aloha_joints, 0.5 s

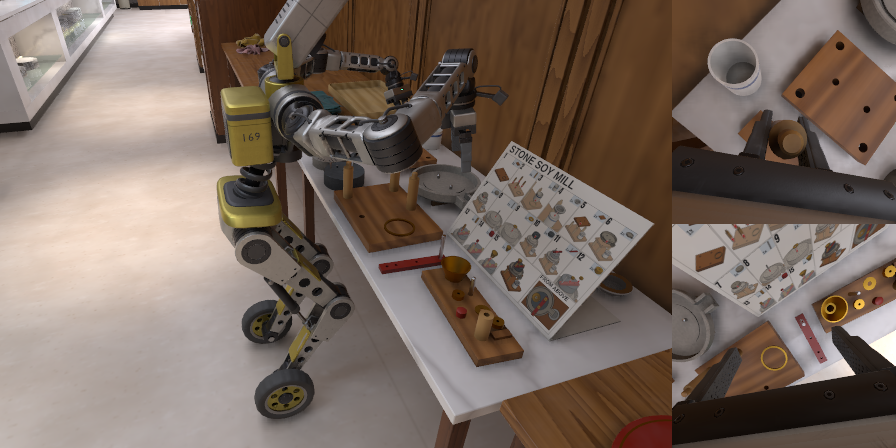R joints 134 73 -110 114 -78 100 60, 383 -341 281, 16 -6 -98, -34 -94 0, 110. L joints 93 53 -102 60 -57 67 -62, 581 349 124, 24 -43 -87, -87 -49 0, 29. Torso joints 320. Base. Camera -180 -1158 697, 25 80 -54, 95 -30 1
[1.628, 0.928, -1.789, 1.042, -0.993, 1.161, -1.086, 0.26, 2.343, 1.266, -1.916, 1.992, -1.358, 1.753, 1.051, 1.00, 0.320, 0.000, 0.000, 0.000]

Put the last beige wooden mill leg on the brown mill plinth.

[1.725, 1.038, -1.815, 1.603, -1.105, 1.086, -0.854, 0.00, 2.341, 1.268, -1.917, 1.995, -1.360, 1.750, 1.051, 1.00, 0.321, 0.000, 0.000, 0.000]
